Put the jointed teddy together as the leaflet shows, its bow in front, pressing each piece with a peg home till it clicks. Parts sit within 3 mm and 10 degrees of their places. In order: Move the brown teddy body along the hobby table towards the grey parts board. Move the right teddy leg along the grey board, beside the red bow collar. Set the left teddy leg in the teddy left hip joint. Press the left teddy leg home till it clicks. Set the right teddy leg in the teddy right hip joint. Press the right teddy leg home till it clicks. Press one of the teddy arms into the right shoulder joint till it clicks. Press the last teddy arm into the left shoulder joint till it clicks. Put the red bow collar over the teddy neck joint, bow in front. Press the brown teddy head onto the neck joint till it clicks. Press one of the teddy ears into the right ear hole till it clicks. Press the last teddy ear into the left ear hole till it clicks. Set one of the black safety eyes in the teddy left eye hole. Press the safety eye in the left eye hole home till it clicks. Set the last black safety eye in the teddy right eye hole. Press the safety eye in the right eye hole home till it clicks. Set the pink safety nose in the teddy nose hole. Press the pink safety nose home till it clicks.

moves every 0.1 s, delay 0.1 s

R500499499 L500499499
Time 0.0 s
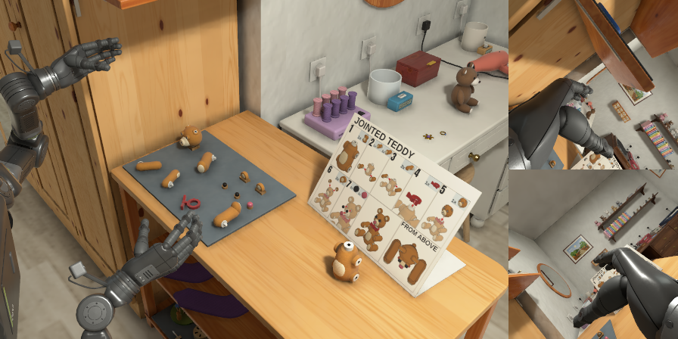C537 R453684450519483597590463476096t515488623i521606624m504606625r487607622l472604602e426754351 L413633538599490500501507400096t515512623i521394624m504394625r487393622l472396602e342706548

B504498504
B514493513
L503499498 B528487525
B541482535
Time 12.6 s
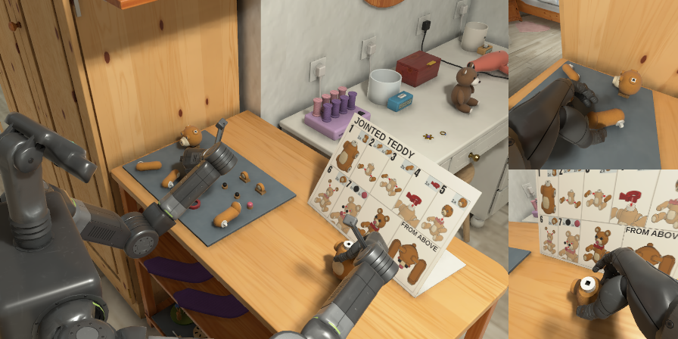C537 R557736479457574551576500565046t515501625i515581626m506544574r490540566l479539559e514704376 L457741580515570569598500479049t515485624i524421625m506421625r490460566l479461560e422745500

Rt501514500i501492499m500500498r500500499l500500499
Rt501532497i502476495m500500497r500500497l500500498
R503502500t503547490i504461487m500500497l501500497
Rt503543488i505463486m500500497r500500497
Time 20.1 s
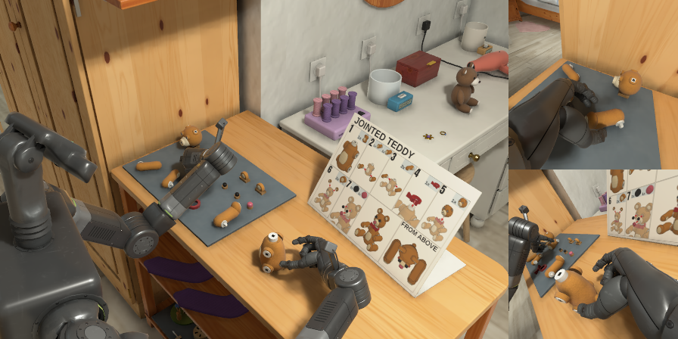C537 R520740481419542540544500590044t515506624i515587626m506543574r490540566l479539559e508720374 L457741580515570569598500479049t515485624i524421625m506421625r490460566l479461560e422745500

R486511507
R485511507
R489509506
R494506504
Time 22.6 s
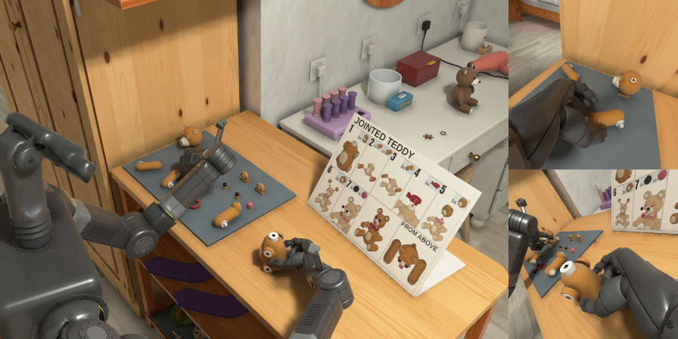C537 R513745484419542541545500589028t515516624i516575625m506543572r490540563l479539557e507724374 L457741581515570569598500479049t515485624i524421625m506421625r490460566l479461560e422745500

Rm500500497r500500497l501501497
Rt503537489i505463487m500500497
Rt502532491i503468490m500500497r500500497
Rt501524495i503475494m500500497r500500497l500500498
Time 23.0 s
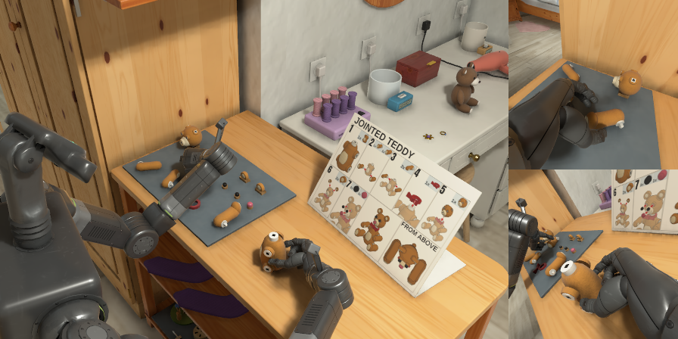C537 R513744484419542541545500589028t515516625i514575625m506544568r490540560l479540554e507724374 L457741580515570569598500479049t515485624i524421625m506421625r490460566l479461560e422745500

Rt501517497i503482497m500500497l500500498
Rt501512498i503487498m500500497r500501497l500500498
Rt500509499i502490499m500500497l500501498
R502503500m500501498
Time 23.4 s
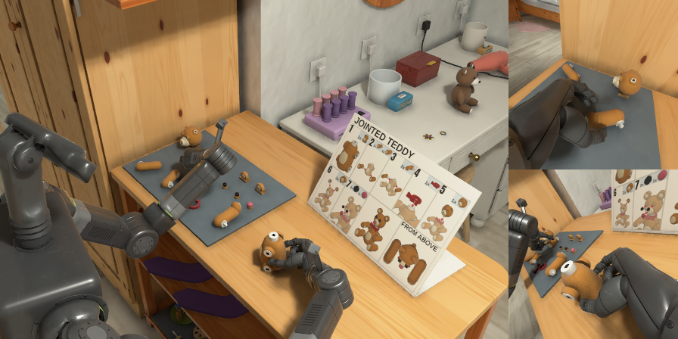C537 R513745484419542541545500589029t515515624i515576625m506544565r491541557l479540552e507724374 L457741580515570569598500479049t515485624i524421625m506421625r490460566l479461560e422745500

Rt500515498i501485498r499502500
Rt501523496i503477495l500501500
Rt501528494i503473493r499502500
Rt501526494i503474493r500501499
Rt501525495i503475494m500501499
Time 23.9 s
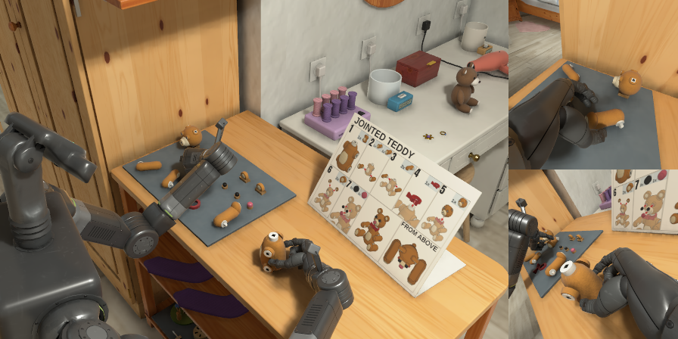C537 R513745484419542541545500589029t515516624i515575626m506545564r490543557l478542551e507724374 L457741580515570569598500479049t515485624i524421625m506421625r490460566l479461560e422745500

Rt501523495i503476494 L500500495
Rt501521496i503478495 L498500491499500501500
Ri502479495 L499506497
Rt500520496 L502514507
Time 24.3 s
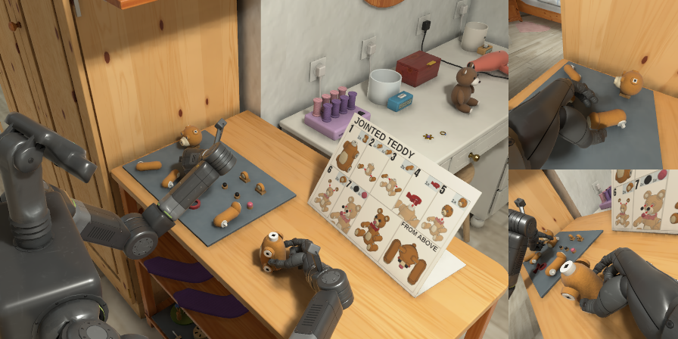C537 R513745484419542541545500589030t515516624i516575626m506545563r490543556l478542551e507724374 L456741578515571569598500479049t515485624i524421625m506421625r490460566l479461560e421746500

L504519514
Ri502480496 L505519515
Ri502480495 L504515512
Rt501522496i502479495 L503511508
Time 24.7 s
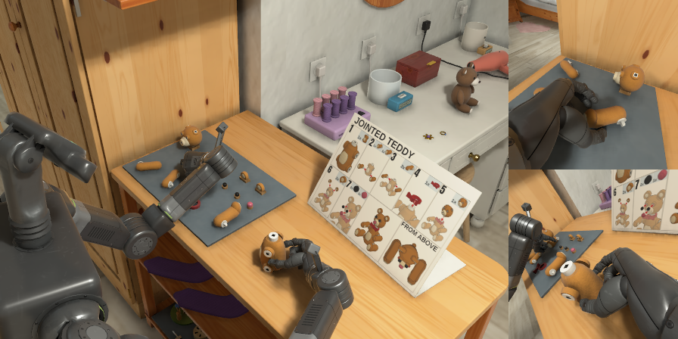C537 R513745484419542541545500589030t515515624i515575625m506545563r490543556l478542551e507724374 L457747584514571569598501479049t515485624i524421625m506421625r490460566l479461560e421745501

Ri502478495 L503506504
Rt501523496
Rt501522496
hold
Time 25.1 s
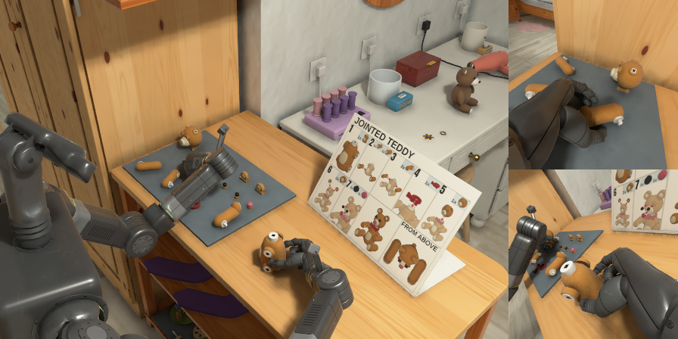C537 R513745484419542541545500589030t515515624i515575625m506545563r490543556l478542551e507724374 L458749585515571569598501479049t515485624i524421625m506421625r490460566l479461560e421745501

hold
Lt500494500i500505500m500505500
Rt501521496i503479495 Lt500489500i500511500m500511500
Lt500488500i500512500m500512500
Lt500490498i500504499m500504499r500500499l500500499
Rt500522496i502478495 Lt502477493i499510497m500509496r500500497l501500497
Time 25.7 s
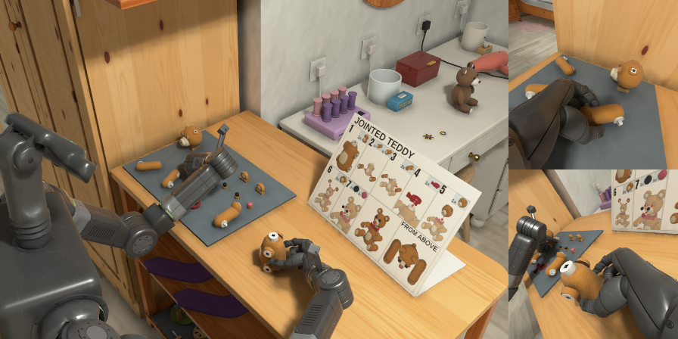C537 R513745484419542541545500589030t515515624i516575625m506545563r490543556l478542551e507724374 L458749585515571569598501479031t515476625i524431626m506430626r490460566l478461560e421745501

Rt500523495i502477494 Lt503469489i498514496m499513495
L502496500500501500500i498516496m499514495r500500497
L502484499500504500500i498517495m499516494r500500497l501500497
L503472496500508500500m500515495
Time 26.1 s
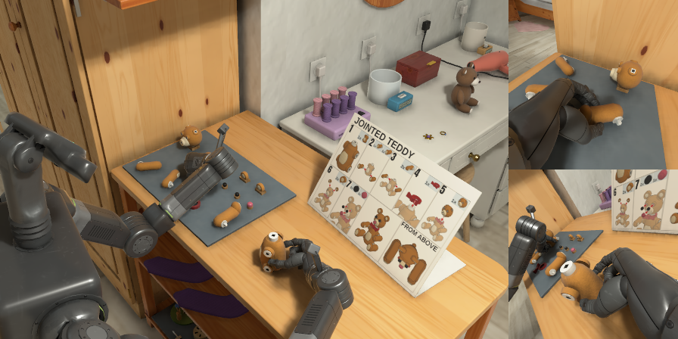C537 R513745484419542541545500589030t515515624i515575625m506545563r490543556l478542551e507724374 L458746585516571568597500476028t515473624i524431625m505431625r490460562l479461556e421745501

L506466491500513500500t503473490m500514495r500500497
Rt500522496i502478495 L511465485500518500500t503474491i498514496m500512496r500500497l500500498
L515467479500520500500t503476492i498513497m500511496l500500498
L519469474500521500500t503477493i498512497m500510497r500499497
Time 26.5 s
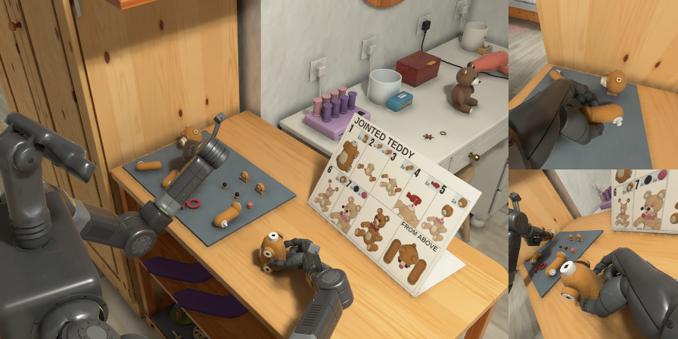C537 R513745484419542541545500589030t515515624i515575625m506545563r490543556l478542551e507724374 L462732579531571563590500456025t514473624i524431625m506434624r491460559l479461553e420745501

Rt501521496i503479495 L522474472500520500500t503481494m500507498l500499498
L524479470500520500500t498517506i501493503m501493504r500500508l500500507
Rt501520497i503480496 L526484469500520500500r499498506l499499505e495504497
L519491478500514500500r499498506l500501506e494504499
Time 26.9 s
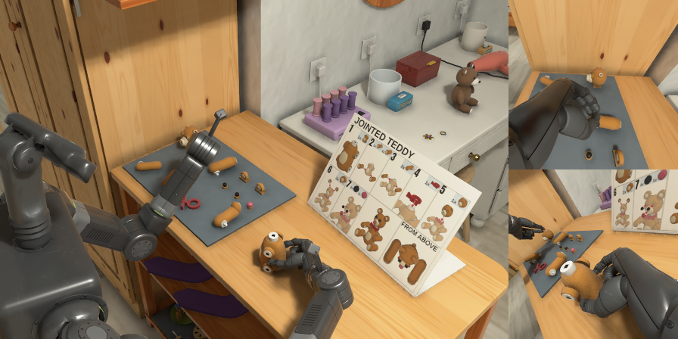C537 R513745484419542541545500589030t515515624i515575625m506545563r490543556l478542551e506724374 L471722567548571552574500432016t515466623i523436625m506436625r490460563l479461557e421746499

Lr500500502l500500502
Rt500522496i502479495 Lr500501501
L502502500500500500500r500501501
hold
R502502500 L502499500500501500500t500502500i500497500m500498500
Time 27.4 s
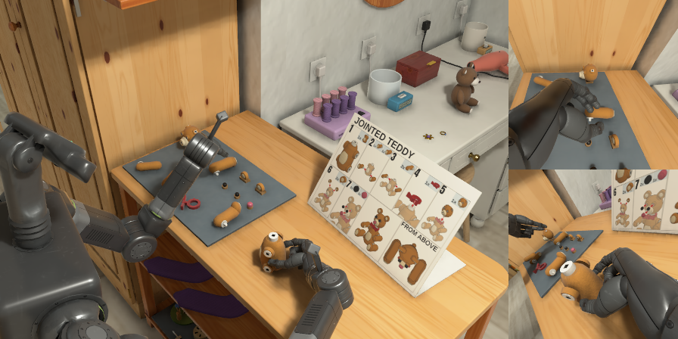C537 R513745484419542541545500589030t515515624i515575625m506545563r490543556l478542551e506724374 L473721564550571549570500428024t515473625i523434626m507434625r490459565l478461559e421746498

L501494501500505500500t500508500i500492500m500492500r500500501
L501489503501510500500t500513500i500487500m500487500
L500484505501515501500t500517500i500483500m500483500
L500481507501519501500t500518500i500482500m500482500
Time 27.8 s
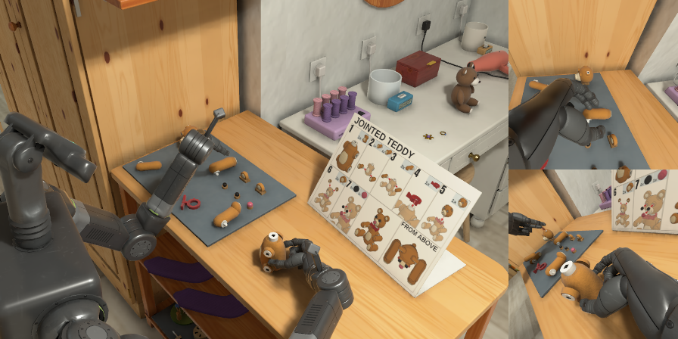C537 R513745484419542541545500589030t515515624i515575625m506545563r490543556l478542551e506724374 L473717565556571543560501420048t515484625i523422626m507421626r490460566l478461559e420745501

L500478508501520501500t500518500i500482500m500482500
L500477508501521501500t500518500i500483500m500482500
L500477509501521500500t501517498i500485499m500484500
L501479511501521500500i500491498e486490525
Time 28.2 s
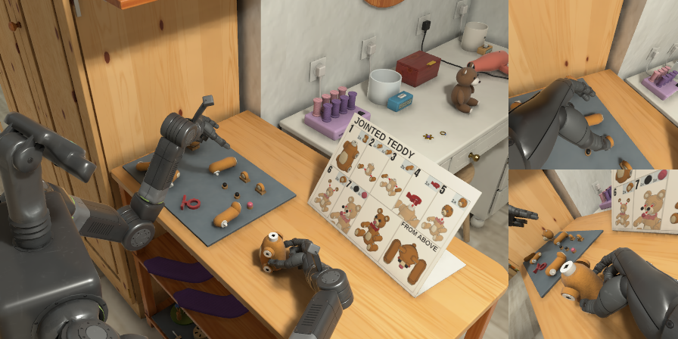C537 R513745484419542541545500589030t515515624i515575625m506545563r490543556l478542551e506724374 L473708568565571527535503406094t515507624i524398626m507399626r490460566l478461559e418742508

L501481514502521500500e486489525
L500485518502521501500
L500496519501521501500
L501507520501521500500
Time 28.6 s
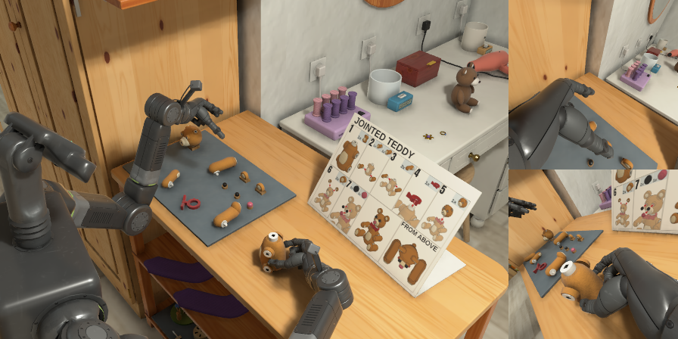C537 R513745484419542541545500589030t515515624i515575625m506545563r490543556l478542551e506724374 L472702574570571508507505400096t515512623i523398626m507394626r490460566l478461559e415737516

L501517517501521500500
L501522514501521500500
L502523511501521501500
L502524510501521501500
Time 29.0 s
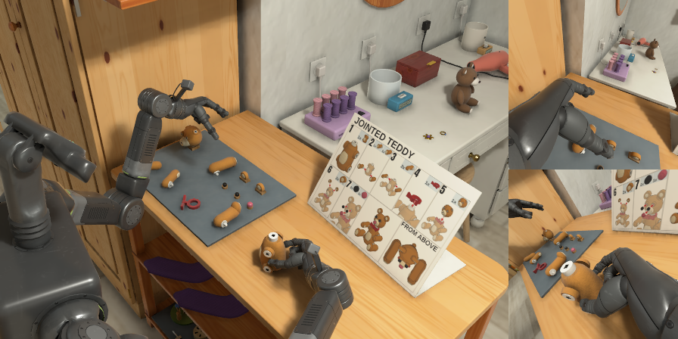C537 R513745484419542541545500589030t515515624i515575625m506545563r490543556l478542551e506724374 L472709579569572488477506403096t515513623i523398626m507394626r490460566l478461559e408738520

L502525509501521500500
L502526509501521500500
L502525507501521500500
L502524507502520501500
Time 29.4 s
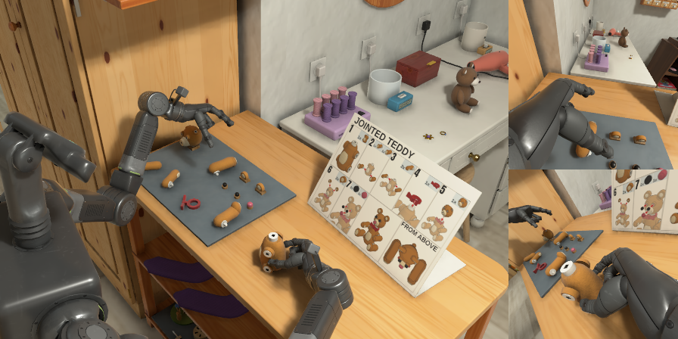C537 R513745484419542541545500589030t515515624i515575625m506545563r490543556l478542551e506724374 L472719582562572470449507414096t515513623i523398626m507394626r490460566l478461559e404737523

L503524506502520501500
L503525506501521501500
L503526505501521501500
L503525505501520501500
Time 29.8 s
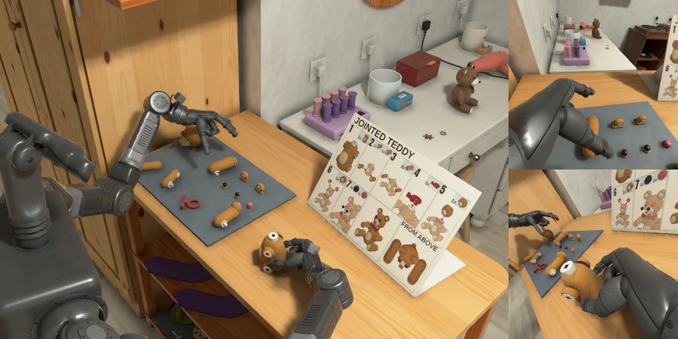C537 R513745484419542541545500589030t515515624i515575625m506545563r490543556l478542551e506724374 L472728584550574455427508432096t515513623i523398626m507394626r490460566l478461559e402731528

L503525504501520501500
L503524503501519501500
L502523501501515500500
L502519500501509500500
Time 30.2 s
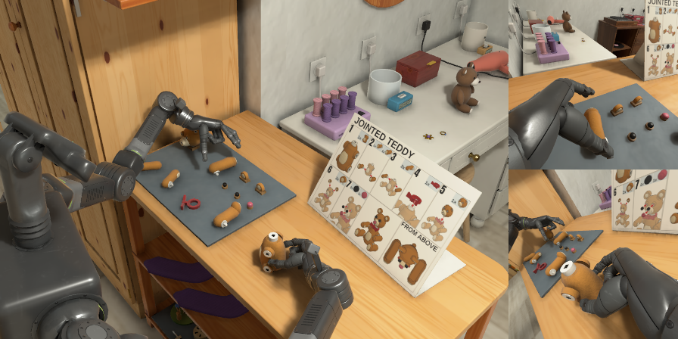C537 R513745484419542541545500589030t515515624i515575625m506545563r490543556l478542551e506724374 L472737585536574444412508453096t515513623i523398626m507394626r490460566l478461559e405722533

L501512500501504500500
L501505500
hold
hold
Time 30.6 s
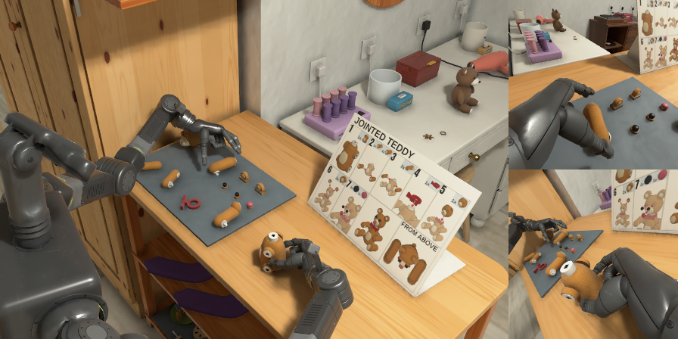C537 R513745484419542541545500589030t515515624i515575625m506545563r490543556l478542551e506724374 L472740585535575443410509457096t515513623i523398626m507394626r490460566l478461559e405721533

L502502499
L502508499500501501500
L502514499
L502516500
L502516500
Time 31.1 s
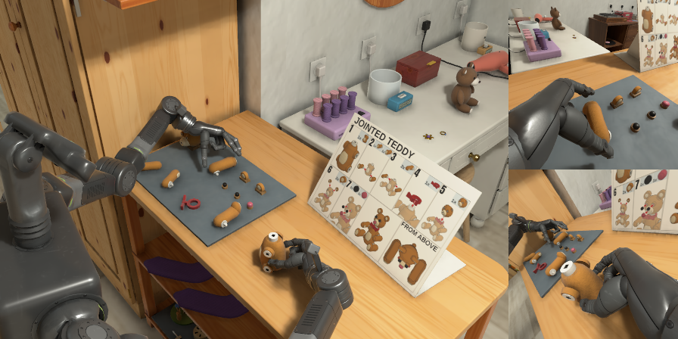C537 R513745484419542541545500589030t515515624i515575625m506545563r490543556l478542551e506724374 L472744585534575443410508458096t515513623i523398626m507394626r490460566l478461559e405721533

L502513499
L501510499
hold
hold
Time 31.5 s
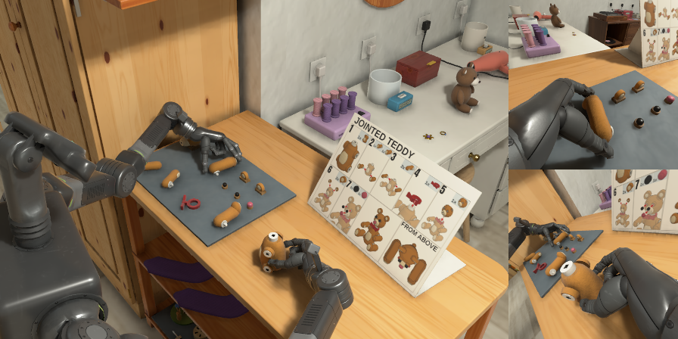C537 R513745484419542541545500589030t515515624i515575625m506545563r490543556l478542551e506724374 L472748585534575443410508458096t515513623i523398626m507394626r490460566l478461559e405722533

Li500495498
Li500496499
hold
hold
hold
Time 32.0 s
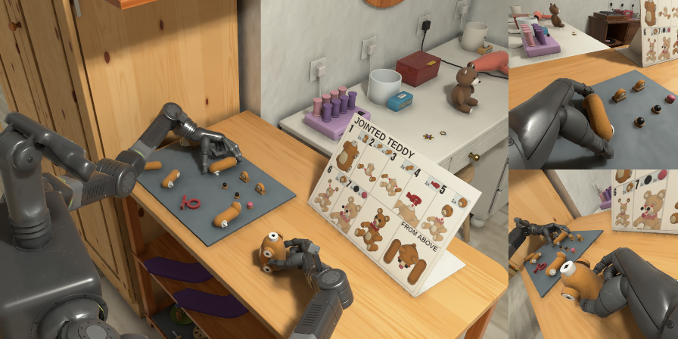C537 R513745484419542541545500589030t515515624i515575625m506545563r490543556l478542551e506724374 L472748585534575443410508458096t515513623i523395625m507394626r490460566l478461559e405722533

L501501499
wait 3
Lt500494502i500507501m500505500
Lt500489502m500511500
Li500506500
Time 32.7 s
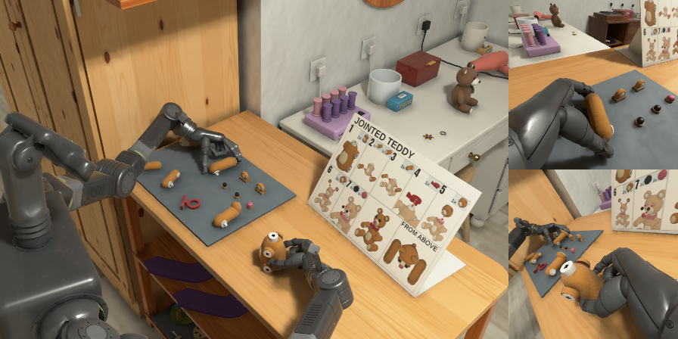C537 R513745484419542541545500589030t515515624i515575625m506545563r490543556l478542551e506724374 L472748585534575443410508457093t516508624i523401625m507399626r490460566l478461559e405722533

Lt499495500i500504500m500504500
Lt499493502i500505501m500503500r500500499
Lt500473503i500513502m500512500r500500497l501500498
Lt502456500i499521502m499521499
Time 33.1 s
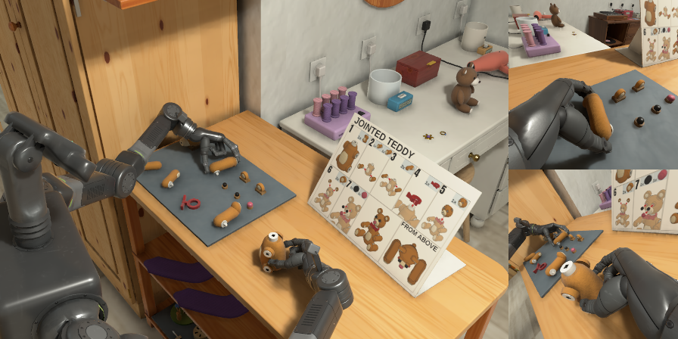C537 R513745484419542541545500589030t515515624i515575625m506545563r490543556l478542551e506724374 L472748585534575443410508458088t515505625i524402625m507401626r490459565l479461559e405722533

Lt503452497i499524501m499523498r500500497l501500497
L501500499t503452497i498526502m499525498r500500497
L501497499i498527501l501500498
L501493499m500526497r500500497l500500498
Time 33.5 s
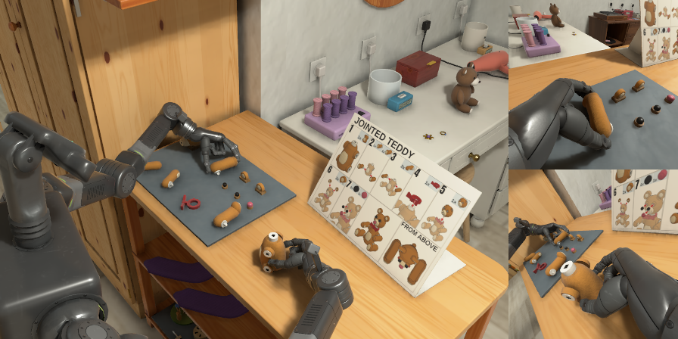C537 R513745484419542541545500589030t515515624i515575625m506545563r490543556l478542551e506724374 L472747584534575443410508457085t516501626i524402626m505401626r490460562l479461556e405722533

L502489500l500500498
L501488500
L501489500t501454496m501526498r500499497l500499498
L501492499
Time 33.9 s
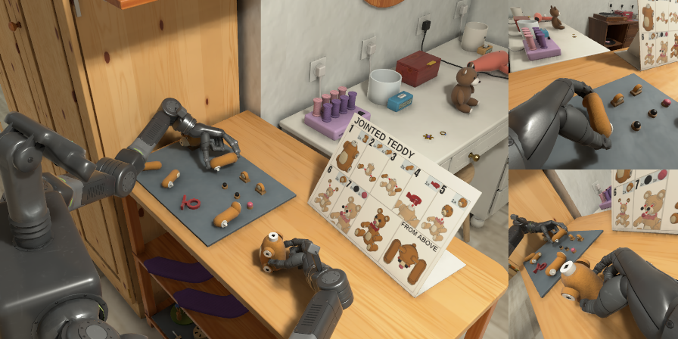C537 R513745484419542541545500589030t515515624i515575625m506545563r490543556l478542551e506724374 L472743584534575443410508457085t516501626i524402626m506401625r490460559l479460554e405721533

hold
Lr500499498l500499498
hold
hold
L502497499504501500500r499498499l500499500
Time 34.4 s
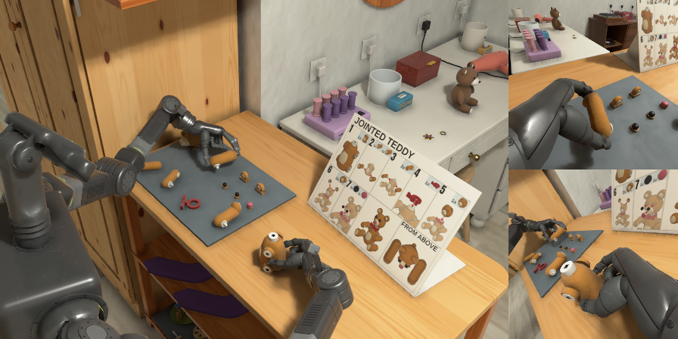C537 R513745484419542541545500589030t515515624i515575625m506545563r490543556l478542551e506724374 L472741584534575443410508457084t516501626i524402626m506401626r490458556l478459551e405721533

L502492498508503499500
L501489497513504498500
L499490495517505498500
L497492492519506498500
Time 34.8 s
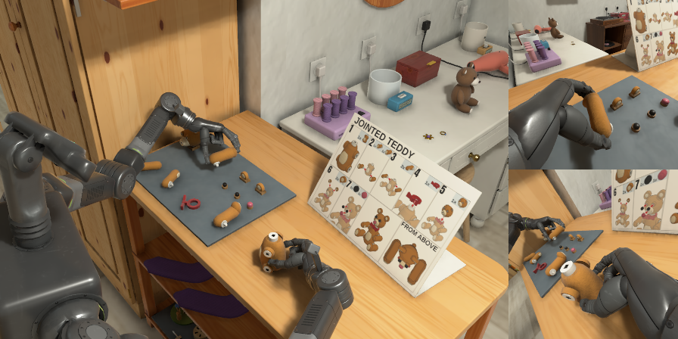C537 R513745484419542541545500589030t515515624i515575625m506545563r490543556l478542551e506724374 L472738584533583455408517464084t516501626i524402626m506401626r490457556l478458551e404724532

L496494490520507498500
L495497488519507498500
L495500488519507498500
L495501488519506498500
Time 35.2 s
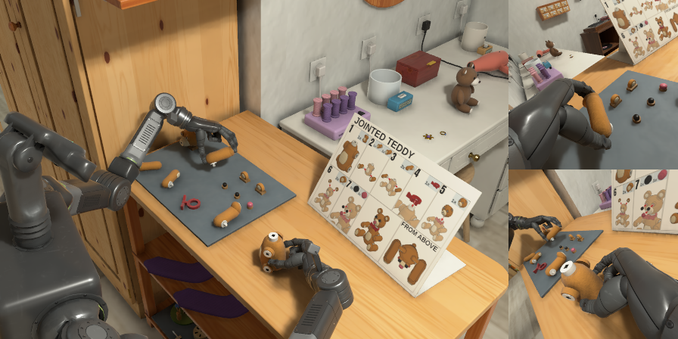C537 R513745484419542541545500589030t515515624i515575625m506545563r490543556l478542551e506724374 L469736580532592476406527479084t516501626i524402626m506401626r490457556l478458551e399732529

L495502488519506497500
L494503488519507497500
L494503488519507498500
L494503488520506498500
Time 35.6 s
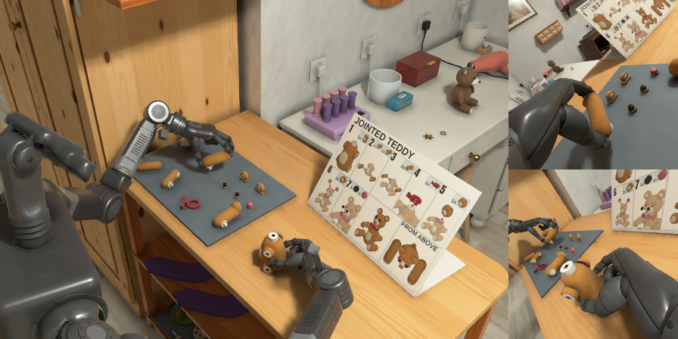C537 R513745484419542541545500589030t515515624i515575625m506545563r490543556l478542551e506724374 L467736576535594499406535496084t516501626i524402626m506401626r490457556l478458551e393739525

L495504488520506498500
L495504488519507498500e480517486
L495504488519507498500
L494504488519506498500
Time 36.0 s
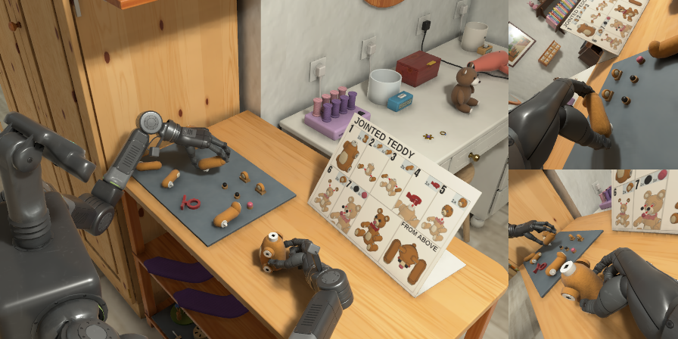C537 R513745484419542541545500589030t515515624i515575625m506545563r490543556l478542551e506724374 L464737573538590521408536514084t516501626i524402626m506401626r490457556l478458551e387745519

L494504488520506498500
L494505488520507498500t502455497i497527501
L495505488519507498500
L495505489519507497500
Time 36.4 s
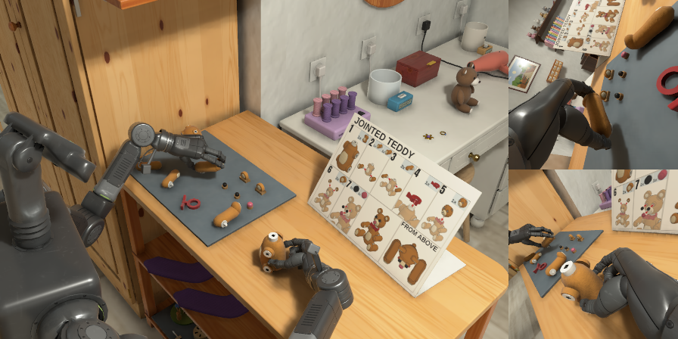C537 R513745484419542541545500589030t515515624i515575625m506545563r490543556l478542551e506724374 L461738569544580541411533532085t516501626i523402626m506401626r490457556l478458551e379751514

L495505489519506497500
L494507489519506498500
L494507489519506498500
L495508490520507498500e477510478
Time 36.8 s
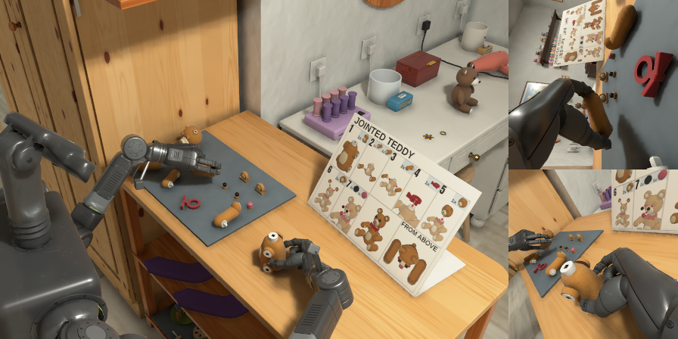C537 R513745484419542541545500589030t515515624i515575625m506545563r490543556l478542551e506724374 L458739565551565557416525547085t516501626i523402626m506401626r490457556l478458551e371755507

L495509490520506498500
L496511491519506498500
L497513493519506498500
L499513496518506498500
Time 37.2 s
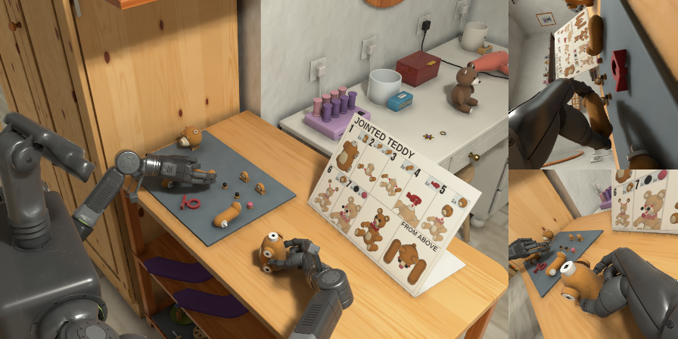C537 R513745484419542541545500589030t515515624i515575625m506545563r490543556l478542551e506724374 L456742562558546567421513560085t516501626i523402626m506401626r490457556l478458551e365758499

L500514497517506498500
L501516498512504499500
L501517498508503499500
L502512499
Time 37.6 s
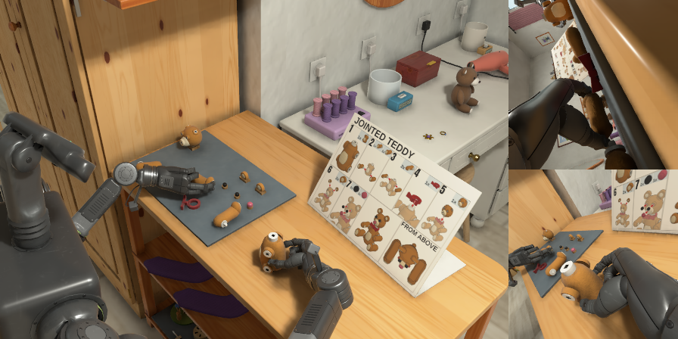C537 R513745484419542541545500589030t515515624i515575625m506545563r490543556l478542551e506724374 L456747561563531571425503566085t516501626i523402626m506401626r490457556l478458551e361759494

hold
L502503500
Rt501521496
hold
Lt501477501i499514502m501514500
Lt501500500i500501500m500501500
Lt500501500i500499500m500499500
Lt500501500i500498500m500498500
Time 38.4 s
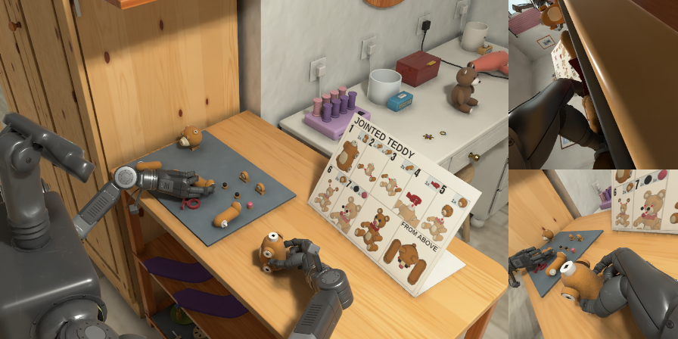C537 R513745484419542541545500589030t515515624i515575625m506545563r490543556l478542551e506724374 L456748561564530571425503566089t515504625i523401625m505400625r490457556l478458551e361759494

Lt501501500i500498500m500498500
Lt501501500i500498500m500498500
Lt501505499i500496499m501495500r500502504l501502502
Lt500507498m501496500r500501503l500501503
Lr500502507l501502505
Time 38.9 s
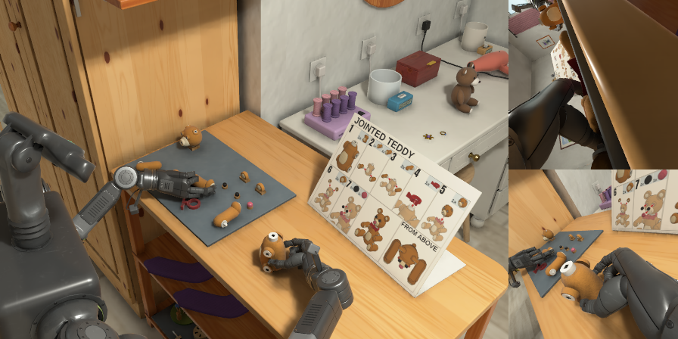C537 R513745484419542541545500589030t515515624i515575625m506545563r490543556l478542551e506724374 L456749561564531571425503566096t515507625i523396625m506395626r490458558l478459552e361759494

Li501498500r500500504
Lr500500504
Lr500500502l500500502
Lr500500502
